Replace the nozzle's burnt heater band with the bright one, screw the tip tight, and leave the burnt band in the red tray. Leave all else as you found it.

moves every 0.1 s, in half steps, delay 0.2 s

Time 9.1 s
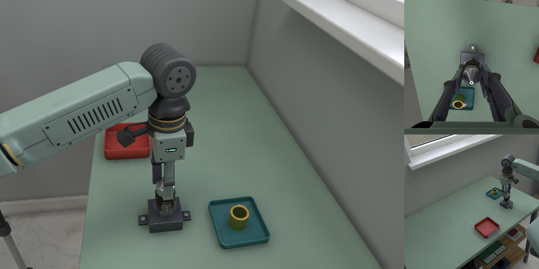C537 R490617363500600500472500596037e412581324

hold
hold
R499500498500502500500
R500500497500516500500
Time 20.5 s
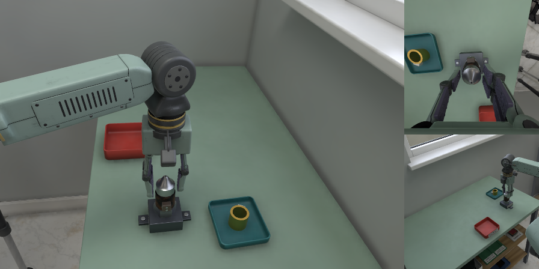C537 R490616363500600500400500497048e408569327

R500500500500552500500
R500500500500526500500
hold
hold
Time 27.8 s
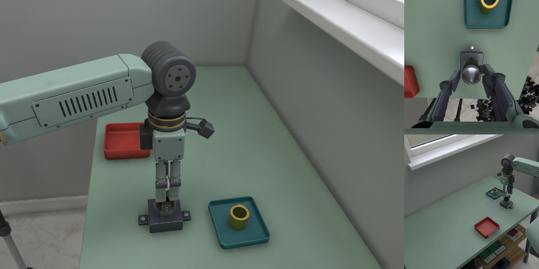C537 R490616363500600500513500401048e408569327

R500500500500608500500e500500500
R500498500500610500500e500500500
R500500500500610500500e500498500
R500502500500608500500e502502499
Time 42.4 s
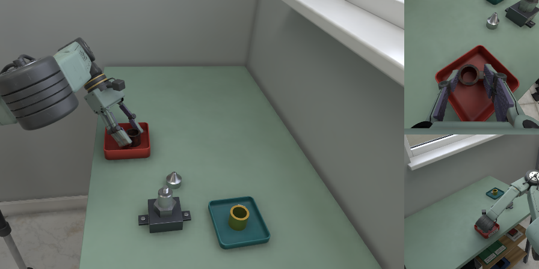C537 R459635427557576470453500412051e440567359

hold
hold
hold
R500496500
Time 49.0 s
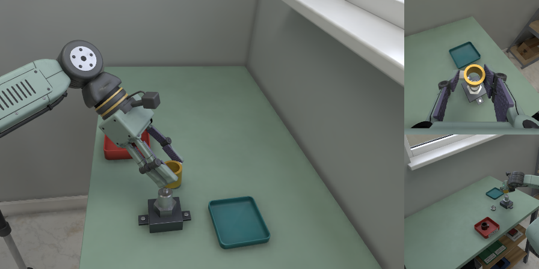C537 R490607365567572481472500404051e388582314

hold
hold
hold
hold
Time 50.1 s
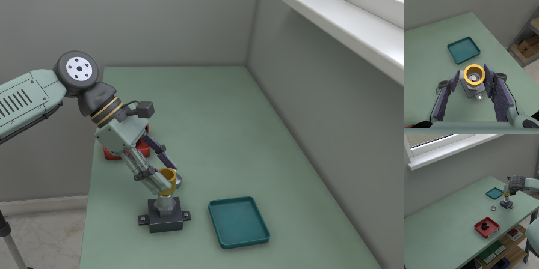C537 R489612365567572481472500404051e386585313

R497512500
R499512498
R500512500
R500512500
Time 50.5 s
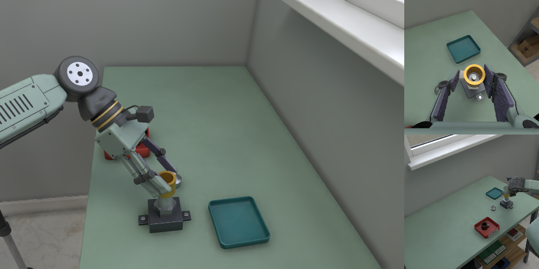C537 R488614365567572481472501404051e386586313

R500512500
R500510500
R500510500
R500512500
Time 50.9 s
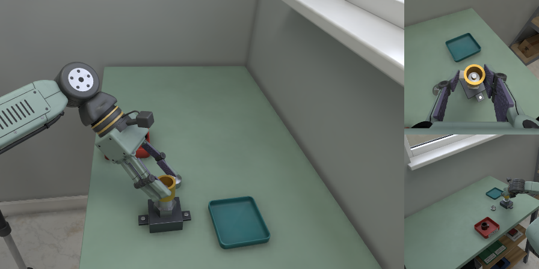C537 R488617365567572481472501404051e386588312

R500512500
R500510500
R500510500
R500512500
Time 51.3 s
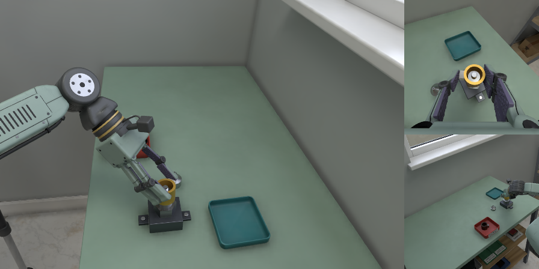C537 R489619365567572481472500404051e386589312

R500512500
R500512500
R500512500
R500510500
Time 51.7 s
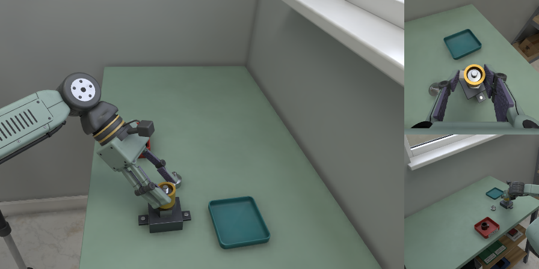C537 R489622365567572481472501404051e386590312

hold
R500506500
hold
hold
R500500500500500500500
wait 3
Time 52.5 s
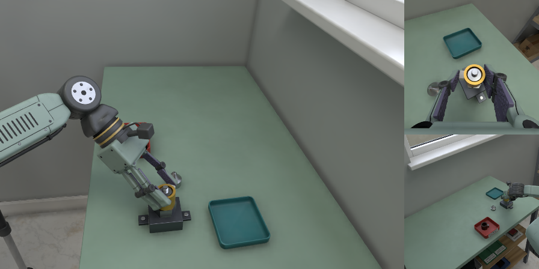C537 R489623365567572480472500404051e386591312

R500500500500500500512
hold
hold
hold
R498496501
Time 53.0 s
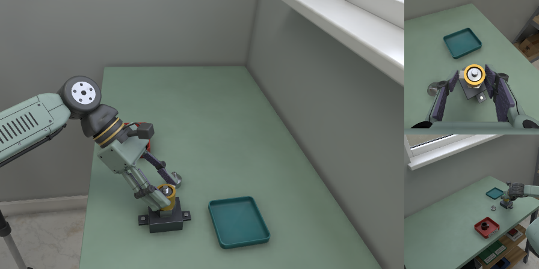C537 R489623365567572480472500404063e386591312

R493482500
R488464504500500503500
R485448511499498506500
R488446518498494514500
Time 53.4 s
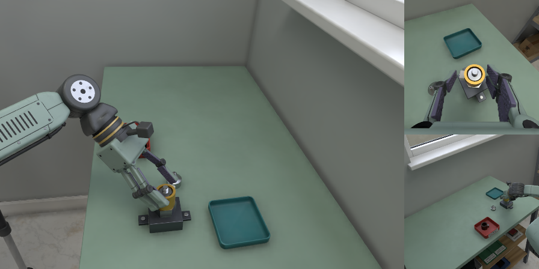C537 R488621365567572480472500404063e385589312

R494460526496490522500
R502478533497486530500
R508494539498484531500
R511500542499482533500
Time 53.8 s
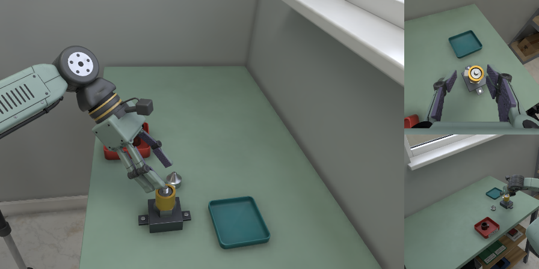C537 R486611370559579482477495403063e391580316

R512508541499482533500
R513512538498482531500
R511516536499482530500
R511520536502480530500
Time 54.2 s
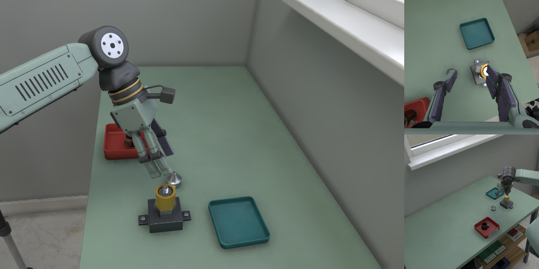C537 R488612377543589487489491401063e401576320

R512524533505480531500
R512524531504480529500
R510524527504482526500
R506526523505484524500
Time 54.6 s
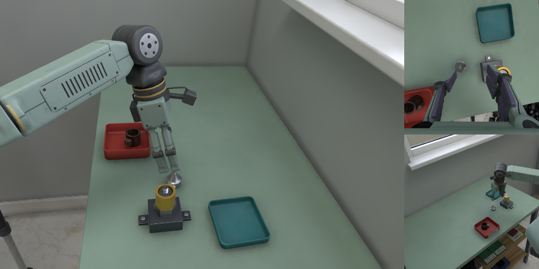C537 R490616384523597493506492400063e413576326

R505526516504486519500
R505526514503488518500
R504528509502492513500
R504524505502496506500
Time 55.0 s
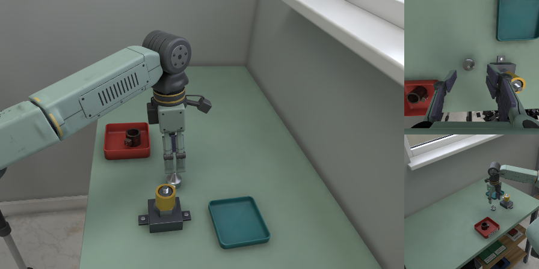C537 R492621389506600498519497402063e422579331

R501514502501498502500
hold
hold
hold
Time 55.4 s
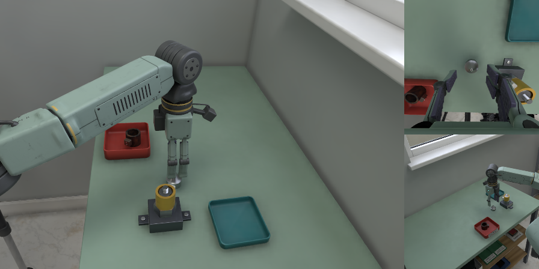C537 R492625391500600500523500403063e425582333

hold
R498518501500500500491
R498538501
R499552498
R499552498
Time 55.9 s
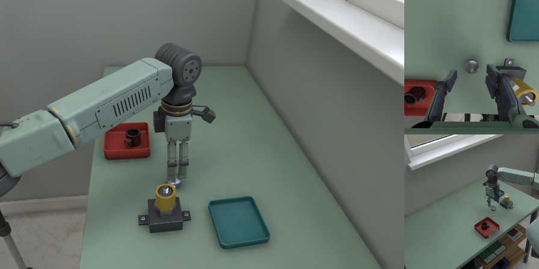C537 R492628391500600500523500403059e425582333

R500544500
R500532500
R498518501
hold
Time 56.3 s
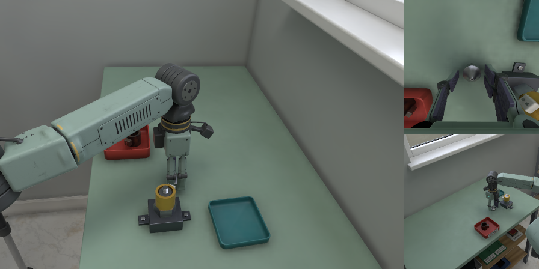C537 R492638391500600500523500403054e425588331

hold
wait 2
R502500499500500500460
R502500499500500500460
R500500500500500500460
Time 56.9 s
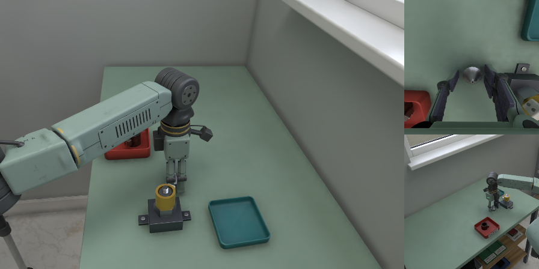C537 R492639391500600500523500403054e425588331

R498500501500500500460
R500500500500500500460
hold
hold
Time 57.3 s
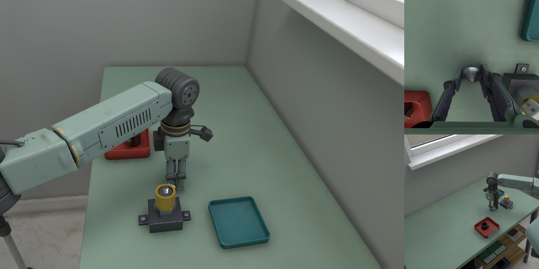C537 R492639391500600500523500403037e425588331

hold
R500488500
R500468500
R500444497500492500500
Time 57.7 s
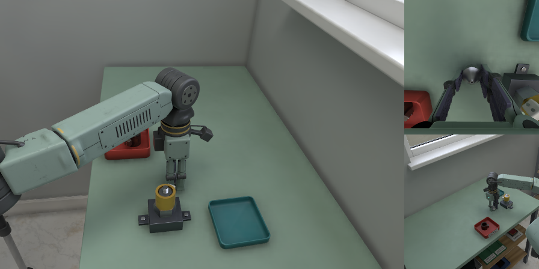C537 R492639391500600500523500403037e425588331

R499426491500478500500
R498420484500468500500
R496422478500464500500
R497426472500462500500e482454503
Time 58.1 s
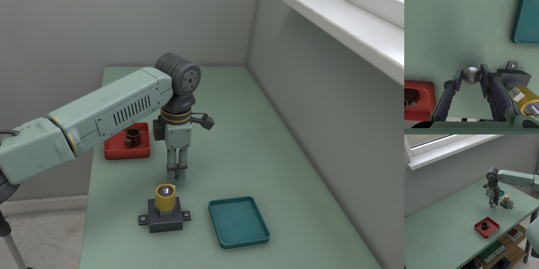C537 R492627389500600500533500406037e424582332

R497428468500462500500e480452502
R496430461500460500500
R496436454500460500500
R496446444498462501500
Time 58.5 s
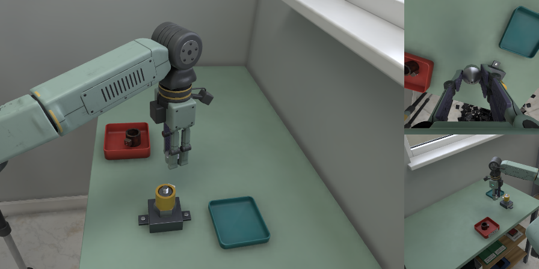C537 R492613384500600500554500416037e421575332

R495456435498462501500
R495478435500462500500e474494484
R495508442500464500500e467494482
R497534458498470501500e474506482
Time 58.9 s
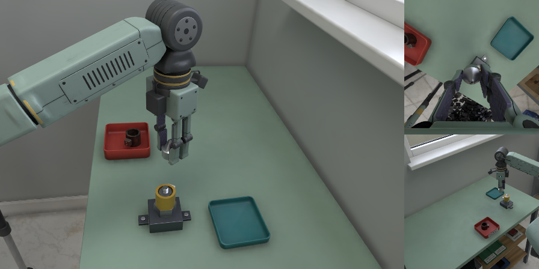C537 R490601371500600500578500437037e416573330

R497550475499478498500e483522480
R499550488500486500500
R499540496500494500500
R500524500
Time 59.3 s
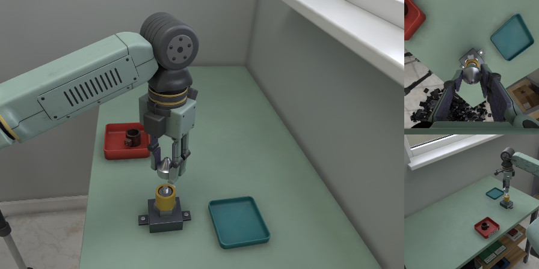C537 R490607364500600500588500453037e412574327

R500508500
R500500500
hold
hold
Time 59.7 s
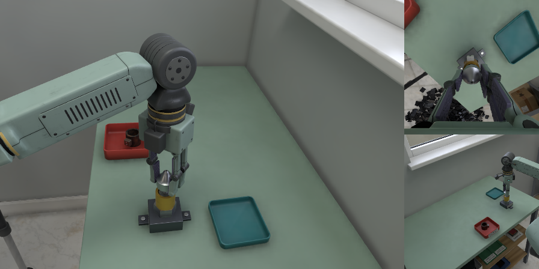C537 R490613363500600500589500455037e412577325

hold
R500502500
R500506500
R500510500
R500512500
R500510500
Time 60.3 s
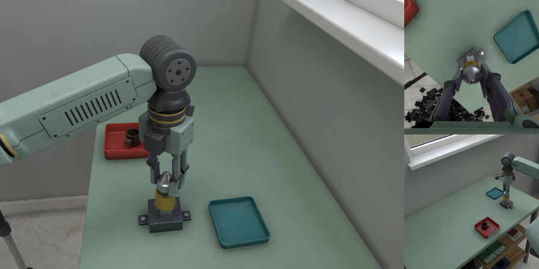C537 R490614363500600500589500455037e412578325

R500510500500502500500
R500506500500514500500
R502502499500534500500
R502502499500566500500
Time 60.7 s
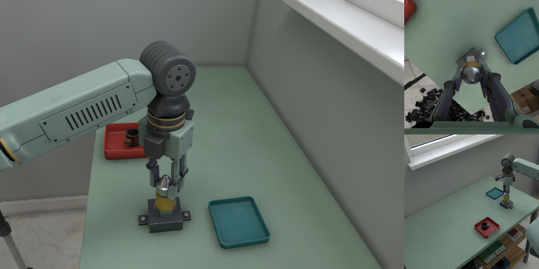C537 R489616363500600500589500454037e412579324

R502502499499594498500
R502502499499610498500
R502502499499612498500
R502502499499610498500
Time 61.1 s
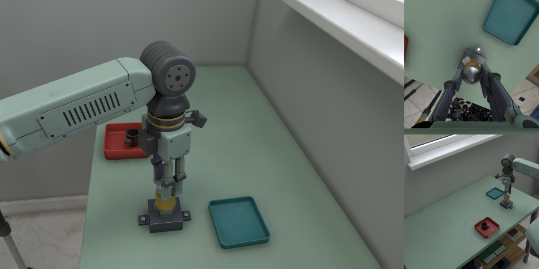C537 R489616363500600500545500411037e410575325

R502502499499612498500
R503502498499612498500e492476506
R503502498500612500500e498496501
R503502498500612500500
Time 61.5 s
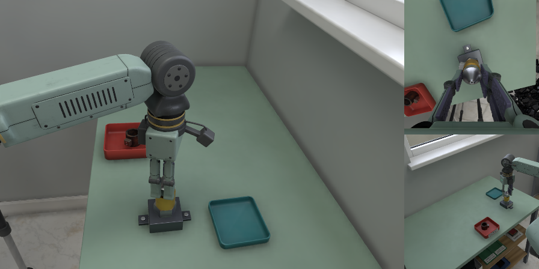C537 R489616364500600500478500403037e408570326

R500502497500612500500e502504499
R500502497499612498500e499502498
R500500497499612498500e500506497
R500500497500612500500e499502498
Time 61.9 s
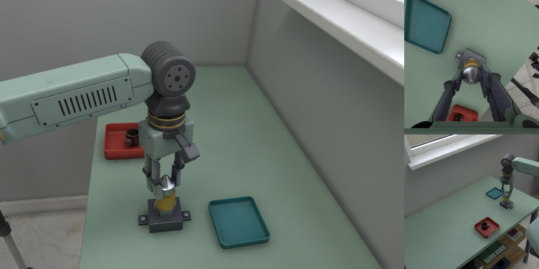C537 R490616364500600500415500448037e408569327

R500500497500612500500
R500500497500610500500e500498500
R500500497500606500500e499502498
R500500497500584500500
